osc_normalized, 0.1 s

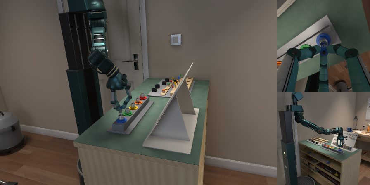R 459 -438 979, 0 1 -100, -85 -52 0, 14, tips 0 -16 151, 14 8 152, -11 7 151. Base. Camera 905 -1141 1332, -41 85 -33, 91 42 -7

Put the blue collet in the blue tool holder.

[0.000, 0.000, 0.000, 0.000, 0.000, 0.000, 1.00, 0.000, 0.000, 0.000, 0.000, 0.000, -0.006, 0.000, 0.000, 0.000, 0.000, 0.000, 0.000]
